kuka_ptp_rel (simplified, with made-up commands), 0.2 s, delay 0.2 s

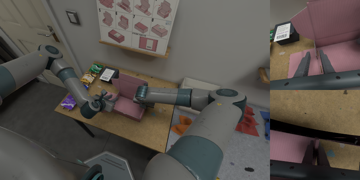R joints 78 32 -115 111 50 -68 92, 569 -156 19, 25 -5 -97, 1 -100 6, 12. L joints 73 19 -123 128 10 -97 118, 528 61 77, 73 -2 -68, -9 -99 -6, 33. Torso joints 826. Base. Camera 163 -218 791, 54 19 -82, 34 -94 1

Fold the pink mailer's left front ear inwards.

R: PTP_REL {A1 -0.08, A2 -0.05, A3 -0.03, A4 -0.07, A5 -0.08, A6 0.03, A7 0.04}
R: GRIP(7.1)
L: PTP_REL {A1 5.13, A2 -0.12, A3 -2.14, A4 2.20, A5 6.37, A6 5.91, A7 -9.45}
L: GRIP(22.3)
SET_torso({t1 0.9})
